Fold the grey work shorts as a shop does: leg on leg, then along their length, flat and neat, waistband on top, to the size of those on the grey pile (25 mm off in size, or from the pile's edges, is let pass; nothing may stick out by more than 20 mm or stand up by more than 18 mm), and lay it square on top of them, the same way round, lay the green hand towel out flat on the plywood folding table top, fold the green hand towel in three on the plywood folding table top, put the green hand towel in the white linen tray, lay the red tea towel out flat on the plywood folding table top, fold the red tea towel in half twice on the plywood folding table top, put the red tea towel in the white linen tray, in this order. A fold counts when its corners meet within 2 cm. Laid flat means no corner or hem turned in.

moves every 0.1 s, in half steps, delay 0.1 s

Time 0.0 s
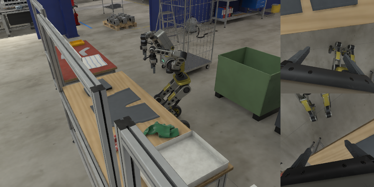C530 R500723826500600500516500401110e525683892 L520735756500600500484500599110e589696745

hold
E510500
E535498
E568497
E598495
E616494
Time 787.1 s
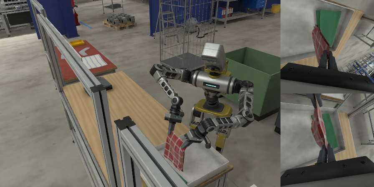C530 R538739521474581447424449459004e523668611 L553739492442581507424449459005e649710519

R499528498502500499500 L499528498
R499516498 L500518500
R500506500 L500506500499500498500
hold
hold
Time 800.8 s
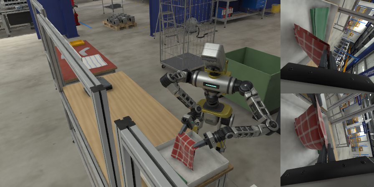C530 R556748531441540430462410480004e540675589 L572748502409540490463410480005e692733523

R478478488 L477478486498498501500
R476478489 L476478489
R475478487 L475478487
R475478487 L475478487
R475480487 L477480486
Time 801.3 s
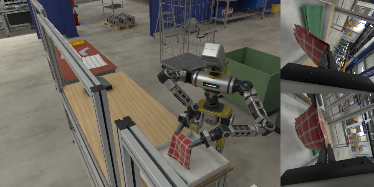C530 R550742528441540430462410480004e536671594 L566742498409540489463409480005e684731521

R473482486 L474482485
R472484485 L472484485
R472488485e495490510 L472490485
R472494485 L472494485
R470496486 L472496485
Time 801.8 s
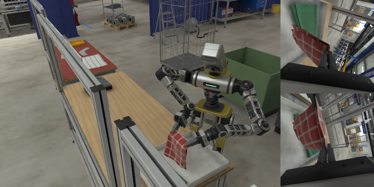C530 R541737523442540430462410480004e533668598 L557737494409540489463409480005e676729519

R469500484 L471498483
R471500483e485514509 L471500483
R471500483e477524512 L471500483
R469500484 L469498484
R467500485 L471500483
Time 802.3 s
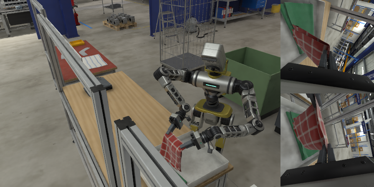C530 R533737519441540430462410479004e529671601 L549737489409540489463409480005e666727519

R470502486 L471502483
R472502485e485520507 L471500483
R469502484e480526510 L471502483
R469502484e487522506 L471502483
R469502484 L471502483
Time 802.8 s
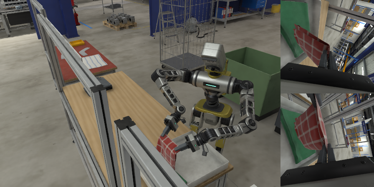C530 R525737514441540430462410480004e525675604 L541737484409540489463409480005e656725521

R472502485 L471504483
R470504486 L470504481
R469504484 L470502481
R469504484e494514501 L471504483
R472506485e489524505 L471504483
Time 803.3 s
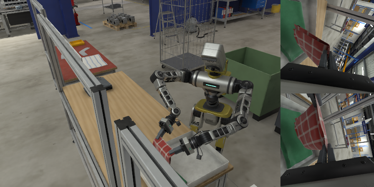C530 R516738509441540430462410480004e523678604 L532738480409540490463409480005e643721524

R473506486e490522504 L472508485
R483504492 L483504492500500500500
L496502498
hold
hold
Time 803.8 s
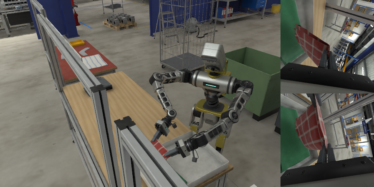C530 R510739507442540430462410480004e522682605 L527739477409539490463409480005e632715529

hold
hold
hold
hold
hold
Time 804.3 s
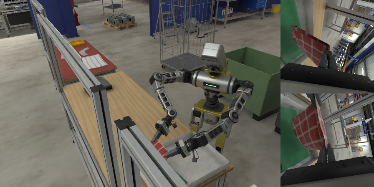C530 R511739507442540430462410480004e522682605 L527739477409539489463409480005e632716529

hold
hold
hold
hold
hold
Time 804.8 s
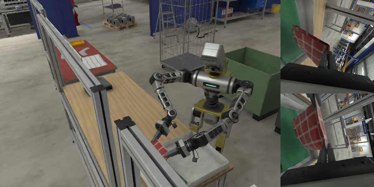C530 R511739507442540430462410480004e522682605 L527739477409539489463409480005e632716529

hold
hold
hold
hold
hold
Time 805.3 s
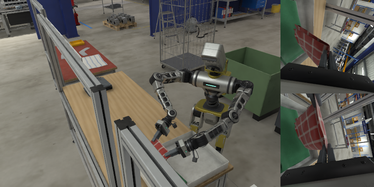C530 R511739507442540430462410480004e522682605 L527739477409540489463409480005e632716529

hold
hold
hold
hold
hold
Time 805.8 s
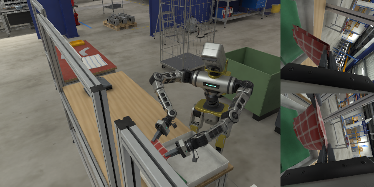C530 R511739507442540430462410480004e522682605 L527739477409539489463409480005e632716529

hold
hold
hold
hold
hold
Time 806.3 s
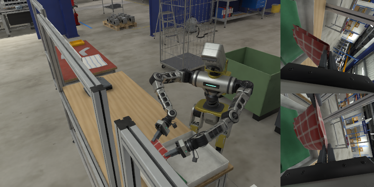C530 R511739507442540430462410480004e522682605 L527739477409539489463409480005e632716529

hold
hold
B502500500
B505500500
B507500500
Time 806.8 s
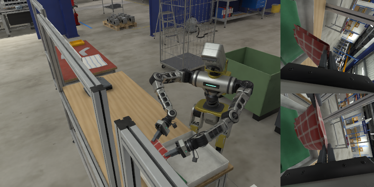C530 R511739506442540430462410480004e521682604 L527739477409539489463409480005e632716529

B508500500
B509500500
B509500501
B508500501
B506500500
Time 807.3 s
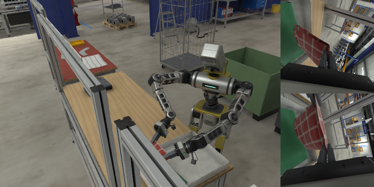C530 R508739502442540429462410480004e519682600 L524739473409540489463409480005e629716525

B504500500
hold
hold
hold
hold
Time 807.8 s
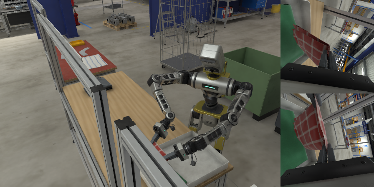C530 R507739501442540429462410480004e518682599 L524739471409540489463409480005e629716524

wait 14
R507502496 L507502496
R513502490 L511502491
R514504489499500503500 L514504489
R513504490 L513504490498500501500
R514506492498500501500 L512508493
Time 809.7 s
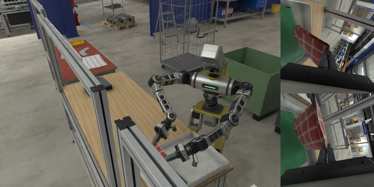C530 R509740499441540429463409480004e519682597 L526740469409539489463409480005e630716523

R513508494498500501500 L513508494499502503500
R509512499 L509512499
R505514504499500503500 L506514506
R504514510 L504514510
R503512512 L504512510
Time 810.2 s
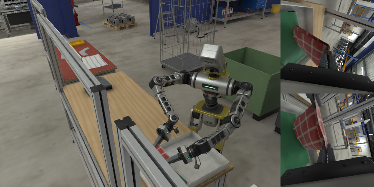C530 R512743498441538429464409481004e521685594 L528743469408538490464409480005e633720522

R502510515 L501510513
R502508515 L502506515
R503506517 L503506517
R503504517 L503506517
R503504517 L503504517
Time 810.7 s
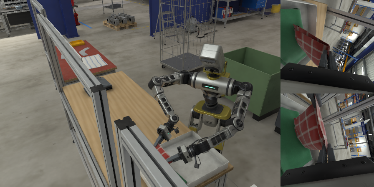C530 R513745502441538429465409481004e519686596 L529745472408538490464409481005e638724521

R503504517 L504504518
R505504516 L507504515
R505504516 L507504515
R507506515e499496503 L507506515
R507508515e502496499 L508508516
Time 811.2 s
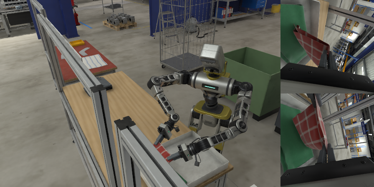C530 R514746507441538429465409480004e517686598 L530746477408538490464409481005e643727520

R508508514 L508508514
R508508514 L508506514
R508508514 L508508514
R510508513 L510508513
R512508512 L510508513
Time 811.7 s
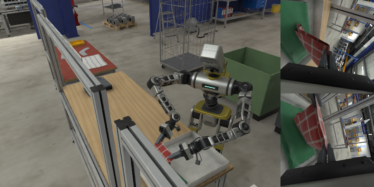C530 R517749511441538429465409481004e517686599 L533749481408538490464409480005e648730519

R512510512 L512510512
R511510510 L512510509
R511508507 L511508507
R508506505 L508504505
hold
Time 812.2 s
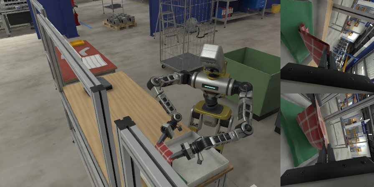C530 R520751513441538429465409481004e517687599 L536751484408538490464409481005e652733518

hold
hold
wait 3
R507502503 L507504503
R514506508 L512508509
R517510508 L517510508
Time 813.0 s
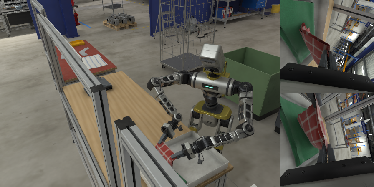C530 R521752514441538429464409481004e517688598 L537752485408538490464409480005e653733518

R517510508 L516510507
R515510509e506496491 L514510508
R515510509e510498486 L515510509498498501500
R516510507500502500500e509502488 L515510509
R517510508e509502488 L514510508
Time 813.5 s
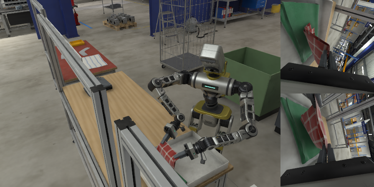C530 R525754517441538429464409481004e518688596 L541755487408538489464409481005e659735518

R515510509e506500491 L516510507
R514510508e506502491 L515510509
R514510508e506502491 L515510509
R515512509e506502491 L514510508
R515512509e506502491 L514512508
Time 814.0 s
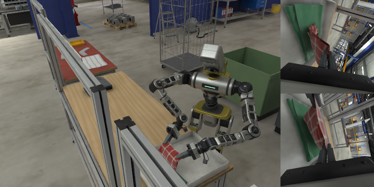C530 R530757519440538429464409481004e521689593 L546757489408538489465408481005e664737519

R516510507e506502491 L516510507
R516510507500500500500e506502491 L517510508
R514510508e508504490 L515510509
R514508508e508504490 L514508508
R517508508 L514508508
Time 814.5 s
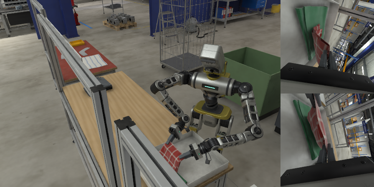C530 R534760521441538429464409481004e523690591 L550760492408538489465408481005e669740519

R518510510 L515508509
R517508508 L517508508
R515506509 L517506508
R517508508 L516508511
R517508508 L517508508
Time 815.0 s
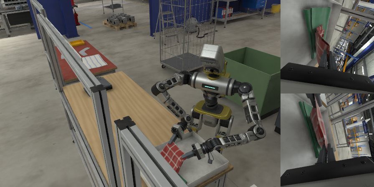C530 R538762524441538429464409481004e524692589 L554763494408538489465409481005e674741520

R517506508 L517506508
R517506508 L515506509
R517506508 L517506508
R518504510 L518504510
R515504509 L515504509
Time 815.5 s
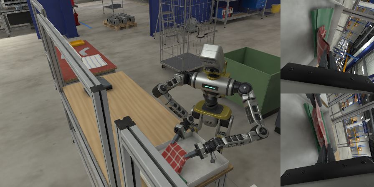C530 R543764526440538429464409481004e526695586 L559764496408538489465408481005e679742522

R510502505 L509502506
hold
hold
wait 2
R498504501507500489500 L500502500507500489500
R501506502511500477500 L503504501513500475500
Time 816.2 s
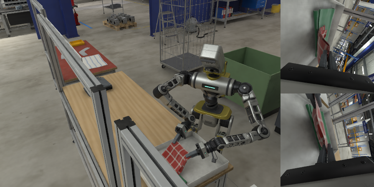C530 R545765527441538429464409481004e527696585 L561765498408538489465409481005e681743522

R503504501514500473500e476476526 L503504501514500473500
R503504501514500473500 L503506501514500473500
R503506501515498472500 L503506501515500472500
R501506502516498473500 L503504501515500472500
R501506502515500474500 L502506503515500472500
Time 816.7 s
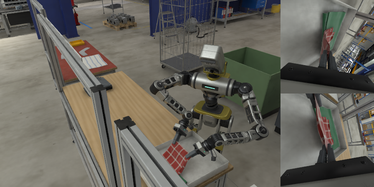C530 R546766527453560436443424470004e521691593 L561766498420560495444423470005e675737518

R501506502514500473500e484484524 L503506501515500472500
R501506502515500472500 L503506501515500474500
R502506503515500472500 L503504501515500474500
R504506502514500473500 L503506501515500472500
R503504501513500475500 L503504501514500473500
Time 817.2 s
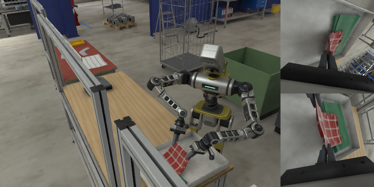C530 R546768528471579446426446460004e516687600 L562768498438579506427445460005e665731515

R500502500509500485500 L503502501508500483500
hold
hold
L500500500
hold
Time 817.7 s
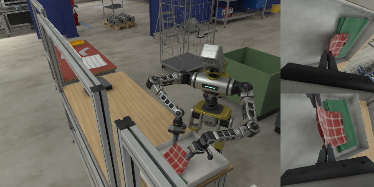C530 R546768528481585451420458457004e515686602 L562768498449585511420458457005e659727514

R497498499 L497498499
R490486495498500501500 L490486495498500501500
R482474490 L482474490498500504500
R479470489498500504500 L478470488
R479470489 L478468488498500504500
R478470488498500504500e501478506 L478468488496500505500
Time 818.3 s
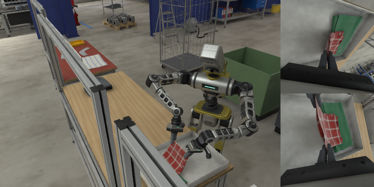C530 R543763526479584450421455457004e514684604 L558763496447584510421456457005e656725514

R478468488498500504500 L478470488498500504500
R481470488499500506500 L479468489499500506500
R479470489499500506500 L479468489499500506500
R481468488498500504500 L481468488496500505500
R481466488498500504500 L481468488498500504500
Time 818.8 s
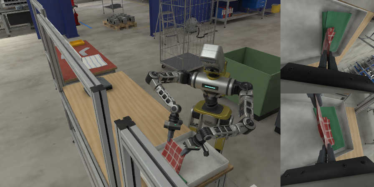C530 R537754522476582448423451458004e514679606 L553754493443582509423451459005e651720514

R481468488498500504500 L479468489498500504500
R479470489 L479468489
R479470489499500503500 L481470488499500503500
R481468488498500504500 L481468488498500504500
R483468487 L483468487
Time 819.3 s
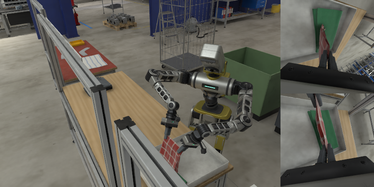C530 R531746519474580447425448459004e514676608 L547746490441580507425448459005e645715514

R484468489499500503500e505482504 L484466489498500504500
R488466491498500504500 L488466491
R494462494 L494464494499500503500
R499462498499500503500 L501462497498500504500
R506462501499500503500 L504462500
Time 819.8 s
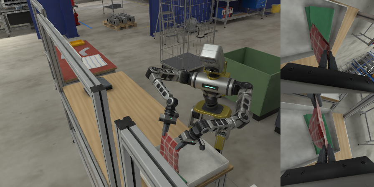C530 R528736517472579445426446460004e515672610 L544736487438579506426445461005e641709515

R511464503 L511464503
R513466506498500501500 L515464505498500501500
R517468508499500503500 L517468508499500503500
R520468509499500503500 L520468509499500503500
R521468508 L521470508
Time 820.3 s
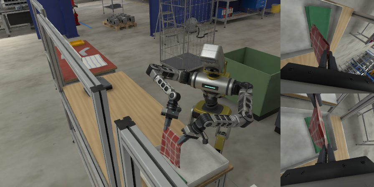C530 R531726518470578445428443460004e516667611 L547726489437577505428443461005e645706513

R520472509498500501500e510478505 L520474509
R510486505 L510484505
hold
hold
R500500500
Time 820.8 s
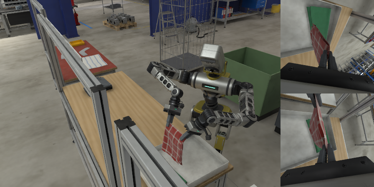C530 R535722520469577444428443461004e518663613 L551721490437577505428443461005e649705511

hold
hold
hold
hold
R502498499
Re486530497
